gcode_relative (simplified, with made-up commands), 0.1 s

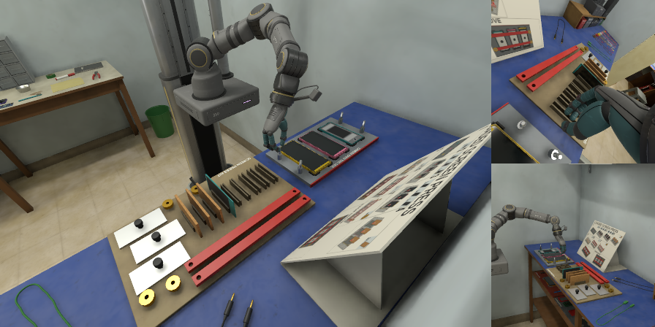R 548 -47 891, 7 19 -98, 3 -98 -18, 10, tips 13 27 103, 20 50 105, 5 50 105. Base. Camera 945 -419 1288, -64 41 -64, 60 80 -9

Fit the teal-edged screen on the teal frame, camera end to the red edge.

G91 G1 X-0.9 Y-22.0 Z2.4 A-3.4 B0.5 C-0.2 S0.0
